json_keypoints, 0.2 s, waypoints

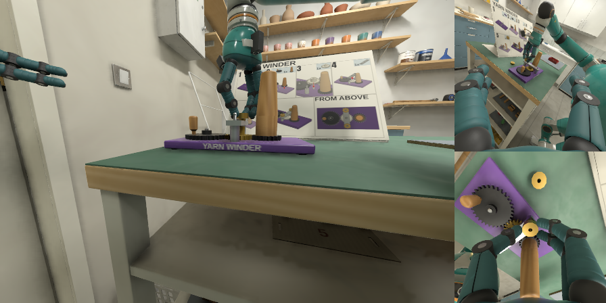R 516 -14 71, 0 -1 -100, 68 -73 1, 23, tips 0 -22 145, 12 18 146, -12 18 146. L 407 315 156, 33 -94 -7, -88 -33 33, 126, tips 0 75 145, 12 -74 147, -12 -74 147. Base. Camera 182 4 44, 98 4 -18, 4 -100 0
{"right": {"points": [515.9, -12.7, 191.4, 501.9, 1.6, 71.1, 531.0, -29.9, 71.6], "thumb": [0.0, -21.8, 145.1], "index": [11.5, 18.3, 146.0], "middle": [-11.5, 18.0, 146.4]}, "left": {"points": [367.5, 427.8, 164.4, 342.5, 290.5, 180.2, 471.5, 339.2, 131.8], "thumb": [0.0, 75.1, 145.4], "index": [11.5, -74.1, 146.5], "middle": [-11.5, -74.1, 146.5]}, "base": [0.0, 0.0, 0.000]}

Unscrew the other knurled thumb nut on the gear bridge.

{"right": {"points": [516.1, -12.6, 191.3, 511.0, 5.7, 71.1, 521.6, -34.1, 71.6], "thumb": [0.0, -20.8, 144.8], "index": [11.5, 16.8, 146.0], "middle": [-11.5, 16.5, 146.3]}, "left": {"points": [367.5, 427.9, 164.5, 342.5, 290.5, 180.4, 471.5, 339.2, 131.9]}, "base": [-0.2, 0.0, 0.000]}
